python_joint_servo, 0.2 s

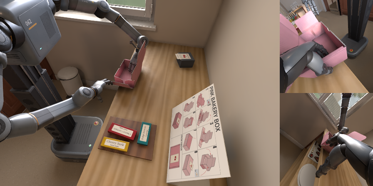R joints 22 66 -79 118 -19 0 45, 360 -38 924, 25 32 -91, 15 92 36, 96, tips 17 -13 122, 29 106 123, 6 107 124, -18 106 121. L joints 58 51 -100 47 -39 70 65, 512 282 873, -15 14 -98, 27 96 9, 45, tips 18 -18 124, 27 -82 125, 6 -78 123, -16 -80 119. Torso joints 798. Base. Camera 587 -649 1605, 0 67 -74, 100 4 3
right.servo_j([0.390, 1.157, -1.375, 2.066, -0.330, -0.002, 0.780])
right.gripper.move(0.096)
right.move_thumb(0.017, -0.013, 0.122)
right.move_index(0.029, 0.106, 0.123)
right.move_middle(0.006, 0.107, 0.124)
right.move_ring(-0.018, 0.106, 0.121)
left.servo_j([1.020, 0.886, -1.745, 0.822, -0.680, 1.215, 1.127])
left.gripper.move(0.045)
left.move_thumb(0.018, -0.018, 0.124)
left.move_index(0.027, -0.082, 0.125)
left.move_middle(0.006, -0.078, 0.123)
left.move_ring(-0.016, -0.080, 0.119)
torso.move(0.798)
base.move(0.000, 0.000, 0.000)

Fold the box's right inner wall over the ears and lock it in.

right.servo_j([0.412, 1.148, -1.388, 2.054, -0.320, 0.000, 0.788])
right.move_ring(-0.018, 0.107, 0.121)
left.servo_j([1.014, 0.835, -1.769, 0.745, -0.687, 1.226, 1.140])
left.gripper.move(0.042)
left.move_thumb(0.017, -0.020, 0.124)
left.move_middle(0.006, -0.075, 0.124)
left.move_ring(-0.015, -0.075, 0.121)
torso.move(0.797)
base.move(0.000, 0.000, -0.001)
